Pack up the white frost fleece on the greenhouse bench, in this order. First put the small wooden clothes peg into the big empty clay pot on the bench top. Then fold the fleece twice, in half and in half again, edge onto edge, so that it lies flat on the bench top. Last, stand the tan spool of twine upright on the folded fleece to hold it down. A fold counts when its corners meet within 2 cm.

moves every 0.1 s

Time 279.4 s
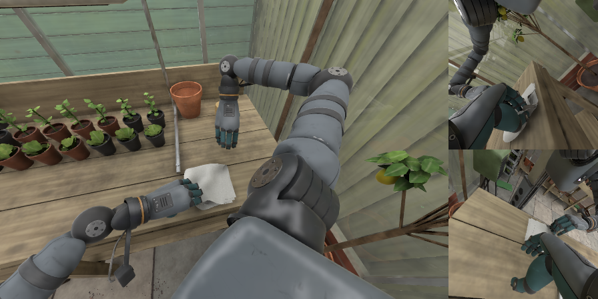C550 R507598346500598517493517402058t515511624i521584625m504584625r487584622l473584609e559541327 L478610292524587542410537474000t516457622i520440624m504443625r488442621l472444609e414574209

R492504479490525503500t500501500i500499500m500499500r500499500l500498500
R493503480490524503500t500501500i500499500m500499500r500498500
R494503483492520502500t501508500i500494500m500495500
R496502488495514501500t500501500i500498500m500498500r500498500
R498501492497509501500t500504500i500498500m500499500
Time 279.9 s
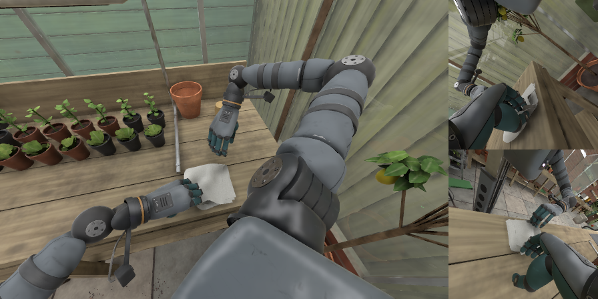C550 R503600336501600502454502411047t515517624i521579625m504580625r487580622l473582609e562535324 L478610292524587542410537474000t516457622i520440624m504443625r488442621l472444609e414574209

Rt500497500i500501500m500499500
Rm500499500
R500499498500500500500
hold
hold
R497499500500503500500
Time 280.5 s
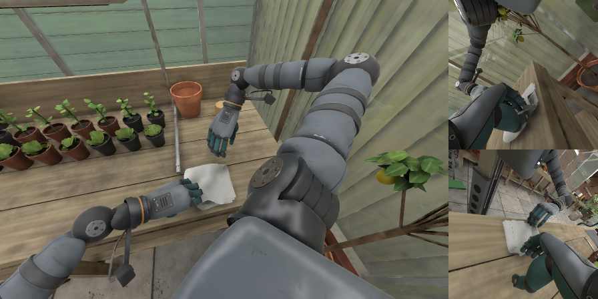C550 R503601335500600500451500413050t515515624i521579625m504579625r487580622l473582609e563534323 L478610292524587542410537474000t516457622i520440624m504443625r488442621l472444609e414574209

R492498502500508500500
R484497504500514501500
R476497504500519501500
R469497504500525500500
R465497503500529500500
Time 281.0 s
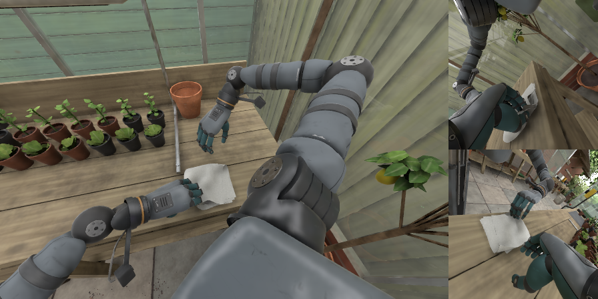C550 R492599338500600500427500432050t515515624i521579625m504579625r487580622l473582609e562536325 L478610292524587542410536474000t516457622i520440624m504443625r488442621l472444609e414574209

R466498501501527500500
R470499498501522501500
R479500497500516501500
R487499498500510500500
R494500498500505500500
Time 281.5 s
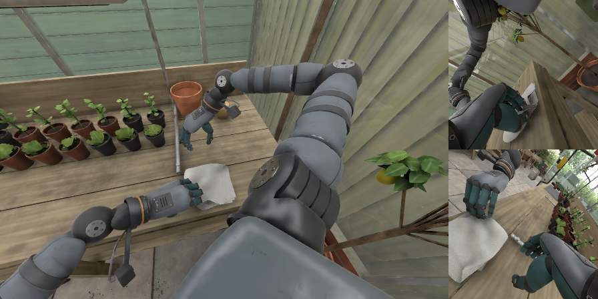C550 R478599338500600500407500463050t515515624i521579625m504579625r487580622l473582609e559538327 L478610292524587542410536474000t516457622i520440624m504443625r488442621l472444609e414574209

hold
hold
R501499499
R501499498
R502502495500501502500
